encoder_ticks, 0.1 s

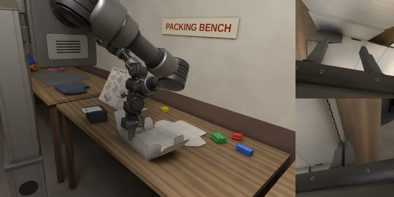R joints 57 6 -111 87 -54 -29 71, 353 -11 54, -1 14 -99, -100 -9 -1, 3. L joints 68 11 -115 87 -59 -20 80, 426 102 86, -1 0 -100, 100 8 -1, 71. Torso joints 938. Base. Camera -98 -848 583, 52 80 -32, 85 -53 4
2702,2112,782,3042,1429,1717,2854,3,2820,2174,736,3038,1376,1824,2958,71,938,0,0,2048

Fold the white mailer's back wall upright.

2702,2110,781,3038,1428,1721,2850,0,2842,2188,744,3036,1366,1852,2939,88,938,0,0,2048
